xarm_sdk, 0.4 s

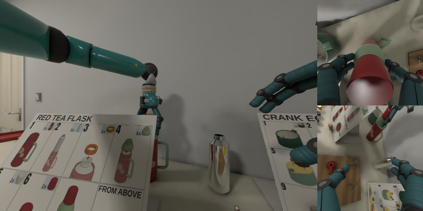R 423 26 266, 21 68 -70, 83 26 50, 98, tips 0 -58 145, 12 57 147, -12 57 147. L 479 374 194, 0 0 -100, -1 -100 0, 67, tips 0 42 145, 12 -42 147, -12 -43 147. Base. Head 41 0. Camera 176 59 292, 75 66 0, 66 -75 0
right.set_servo_cartesian([422.8, 25.8, 266.1, 144.4, -30.8, 127.5])
right.set_gripper_position(660)
right.move_thumb(0.0, -57.7, 145.4)
right.move_index(11.5, 57.3, 146.5)
right.move_middle(-11.5, 57.3, 146.5)
left.set_servo_cartesian([479.5, 374.3, 193.6, 179.8, 0.1, -0.4])
left.set_gripper_position(454)
left.move_thumb(0.0, 41.8, 145.4)
left.move_index(11.5, -42.2, 146.6)
left.move_middle(-11.5, -43.2, 146.5)
base.move(0.0, 0.0, 0.0)
head.move(41.0, 0.1)

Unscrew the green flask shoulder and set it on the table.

right.set_servo_cartesian([442.2, 103.2, 231.7, 143.3, -46.3, 119.1])
right.set_gripper_position(658)
right.move_index(11.5, 57.1, 146.1)
right.move_middle(-11.5, 57.1, 146.1)
left.set_servo_cartesian([479.6, 374.1, 193.3, 179.7, 0.1, -0.4])
left.set_gripper_position(339)
left.move_thumb(0.0, 12.4, 138.4)
left.move_index(11.5, -17.4, 142.7)
left.move_middle(-11.5, -18.3, 142.5)
base.move(-0.2, 0.0, 0.0)
head.move(41.0, 0.0)
